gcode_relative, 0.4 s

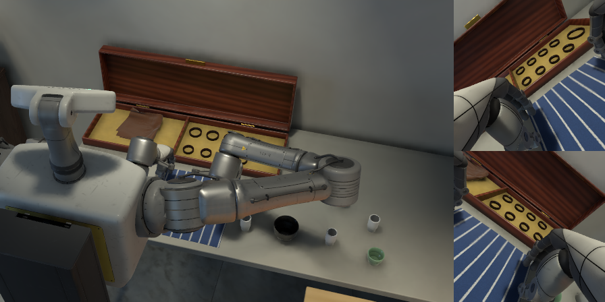R 475 -246 61, -1 0 -100, 100 1 -1, 30, tips 15 28 134, 25 73 135, 6 74 135, -11 74 132. L 477 -43 62, -2 0 -100, -100 5 2, 30, tips 15 -27 134, 25 -73 135, 7 -73 135, -11 -74 132. Base. Camera -617 -496 1382, 68 16 -72, 24 -97 2

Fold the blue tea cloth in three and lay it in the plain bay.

T1 G91 G1 X-0.6 Y-1.0 Z-16.7 A0.0 B-0.5 C0.0 S29.9
T2 G91 G1 X-3.0 Y-2.3 Z-17.9 A-0.1 B-0.6 C2.4 S29.9
